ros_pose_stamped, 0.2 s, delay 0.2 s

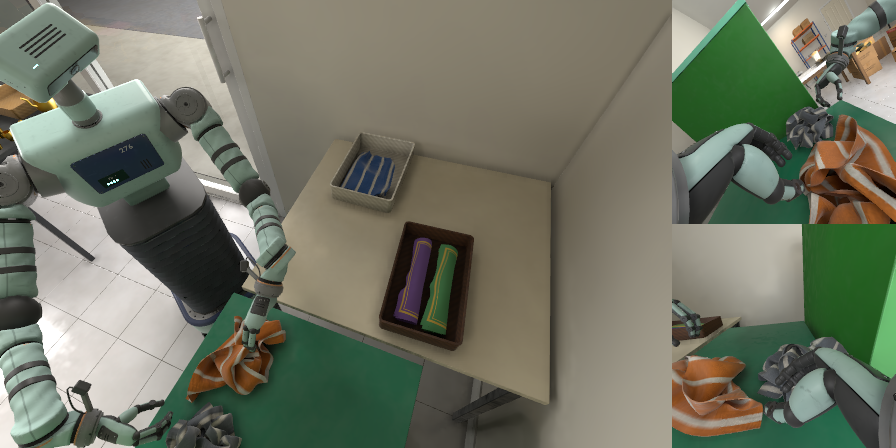R 679 -195 63, -12 76 -64, 99 15 0, 23, tips 13 21 104, 18 57 105, 3 57 105. L 684 46 105, 9 -36 -93, -65 68 -33, 28, tips 12 -19 105, 18 -60 105, 3 -60 106. Base. Camera 1020 91 838, -51 33 -79, 61 79 -7
right_pose: {position: {x: 0.6786, y: -0.1948, z: 0.0630}, orientation: {x: -0.588, y: -0.687, z: -0.278, w: 0.324}}
right_gripper: {position: 0.0231}
right_thumb: {thumb_x: 0.0126, thumb_y: 0.0212, thumb_z: 0.1043}
right_index: {index_x: 0.0177, index_y: 0.0567, index_z: 0.1051}
right_middle: {middle_x: 0.0034, middle_y: 0.0571, middle_z: 0.1051}
left_pose: {position: {x: 0.6836, y: 0.0455, z: 0.1046}, orientation: {x: 0.351, y: -0.917, z: 0.187, w: 0.020}}
left_gripper: {position: 0.0278}
left_thumb: {thumb_x: 0.0121, thumb_y: -0.0195, thumb_z: 0.1045}
left_index: {index_x: 0.0177, index_y: -0.0598, index_z: 0.1054}
left_middle: {middle_x: 0.0034, middle_y: -0.0600, middle_z: 0.1055}
base: {forward: 0.0000, left: 0.0000, turn_left: 0.000}

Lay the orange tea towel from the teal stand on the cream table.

right_pose: {position: {x: 0.6773, y: -0.1779, z: 0.0412}, orientation: {x: -0.592, y: -0.676, z: -0.287, w: 0.331}}
right_gripper: {position: 0.0229}
right_thumb: {thumb_x: 0.0128, thumb_y: 0.0210, thumb_z: 0.1043}
right_index: {index_x: 0.0178, index_y: 0.0560, index_z: 0.1053}
right_middle: {middle_x: 0.0034, middle_y: 0.0564, middle_z: 0.1053}
left_pose: {position: {x: 0.6859, y: 0.0342, z: 0.0811}, orientation: {x: 0.348, y: -0.917, z: 0.193, w: 0.020}}
left_gripper: {position: 0.0281}
left_thumb: {thumb_x: 0.0123, thumb_y: -0.0200, thumb_z: 0.1046}
left_index: {index_x: 0.0177, index_y: -0.0592, index_z: 0.1057}
left_middle: {middle_x: 0.0035, middle_y: -0.0592, middle_z: 0.1056}
base: {forward: 0.0000, left: 0.0000, turn_left: -0.001}
